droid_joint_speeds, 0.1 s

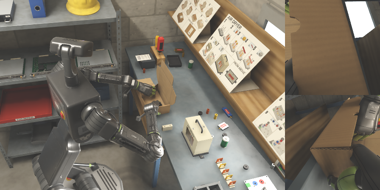R joints 46 35 -66 104 30 -49 -18, 531 -74 870, 57 -18 -80, 28 96 -2, 6, tips 12 43 122, 20 64 124, 4 64 125, -12 63 121, -28 65 109. L joints 40 33 -57 90 28 -31 -37, 610 110 868, 77 15 -62, -23 97 -5, 0, tips 9 -38 123, 20 -50 124, 5 -52 125, -12 -52 122, -29 -52 110. Torso joints 455. Base. Camera -280 -985 2121, 44 60 -67, 83 -56 4

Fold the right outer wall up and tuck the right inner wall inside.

[-0.12, 0.31, 0.07, 0.24, -0.02, 0.03, 0.05, 1.00, 0.000, 0.000, 0.000, 0.000, 0.000, 0.000, 0.000, 0.000, 0.000, 0.000, 0.000, 0.000, 0.000, 0.000, 0.000, 0.04, -0.21, -0.05, -0.03, -0.07, -0.10, 0.01, 1.00, 0.000, 0.000, 0.000, 0.000, 0.000, 0.000, 0.000, 0.000, 0.000, 0.000, 0.000, 0.000, 0.000, 0.000, 0.000, 0.000, 0.000, 0.000, 0.00]
